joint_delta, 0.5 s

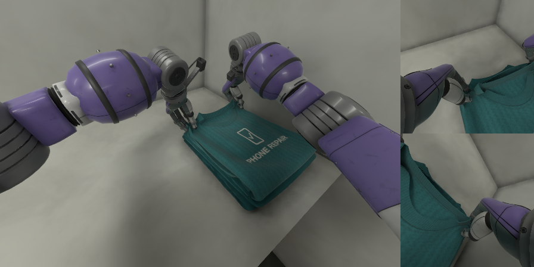R joints 111 28 -49 53 44 -90 -18, 689 -308 69, -21 -44 -87, 87 33 -37, 3, tips 16 37 125, 16 56 126, 4 54 126, -13 50 122. L joints 122 7 -82 71 69 -79 95, 613 -106 70, -20 -44 -88, -87 -33 36, 2, tips 14 -40 125, 19 -57 127, 4 -59 126, -12 -53 120. Torso joints 290. Base. Head -15 40. Camera 203 -22 382, 74 -20 -64, -26 -97 0

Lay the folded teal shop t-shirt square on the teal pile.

R478523517551500527524535t499482499i504517499m500519499r500523500 L508504486525460506522535t501520499i502484498m500486499r500481501 B500500500 E501500
